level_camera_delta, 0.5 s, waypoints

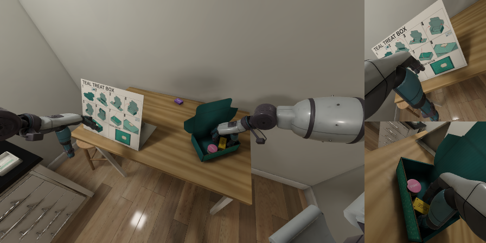R 221 559 384, 3 100 4, -93 1 37, 47, tips 21 22 154, 30 90 155, 5 90 155. L -422 429 308, -1 100 -1, -19 -1 -98, 119, tips 21 14 152, 29 -128 154, 6 -131 154. Base. Head -24 46. Camera 586, 0 72 69, 100 0 0

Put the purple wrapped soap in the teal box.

R500470500500501500498t500503500i500500500m500500500 Lt500500500i500498500m500500500 B500500500 E501500
